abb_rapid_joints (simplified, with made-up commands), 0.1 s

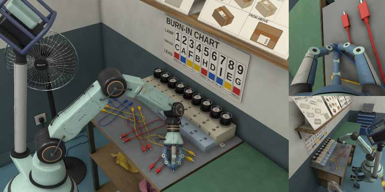R joints 17 33 88 -38 70 -48, 406 -293 15, -42 -52 -74, 46 58 -67, 9, tips 0 -12 146, 12 5 145, -12 5 145. Torso joints 119. Base. Camera -354 -1086 1161, 49 65 -57, 80 -60 0
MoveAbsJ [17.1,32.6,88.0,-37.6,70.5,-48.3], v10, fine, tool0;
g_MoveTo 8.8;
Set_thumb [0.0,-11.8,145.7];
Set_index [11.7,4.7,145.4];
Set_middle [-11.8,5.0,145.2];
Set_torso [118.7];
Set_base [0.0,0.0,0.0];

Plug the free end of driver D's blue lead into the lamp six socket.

MoveAbsJ [17.2,32.4,87.8,-37.4,70.7,-48.7], v10, fine, tool0;
g_MoveTo 0.0;
Set_thumb [0.0,-2.3,141.2];
Set_index [-0.8,-0.3,138.9];
Set_middle [0.2,0.0,138.7];
Set_base [0.1,0.0,0.0];
